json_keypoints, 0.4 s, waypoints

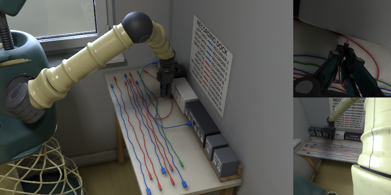R 761 -38 821, 0 0 -100, -13 -99 0, 8. Base. Camera 76 -1419 1904, 31 75 -59, 92 -38 0
{"arm": {"points": [761.1, -37.5, 940.6, 762.8, -23.5, 820.6, 759.0, -51.5, 820.6]}, "base": [0.0, 0.0, 0.000]}

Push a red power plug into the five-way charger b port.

{"arm": {"points": [769.5, -40.1, 941.6, 771.3, -29.6, 821.6, 768.4, -49.4, 821.5]}, "base": [0.2, 0.0, 0.001]}
